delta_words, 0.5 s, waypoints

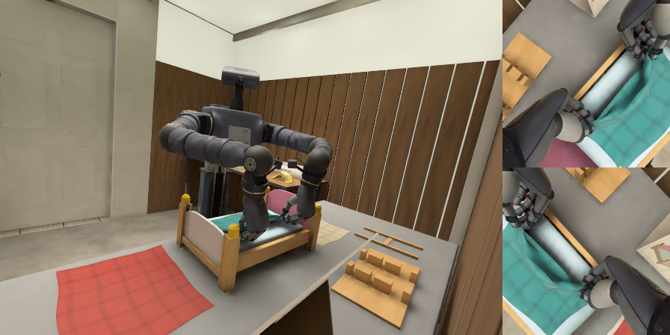R 11 276 609, -47 72 51, 66 67 -34, 0, tips 15 40 124, 20 54 126, 4 54 125, -12 49 122, -28 51 109. L 149 275 735, -46 72 51, -27 -67 69, 0, tips 15 -36 125, 21 -51 126, 4 -49 127, -13 -47 122, -28 -49 109. Base. Camera 390, 2 16 99, 99 -13 0

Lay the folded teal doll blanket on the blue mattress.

R right 4 down 1 near 5 tipaway 1 tipleft 1t502517493i500490496m500496498r500501500l500500500 L right 6 near 3 tipaway 1 tipleft 1t502480493i499510496m501506496r500499500l500499500
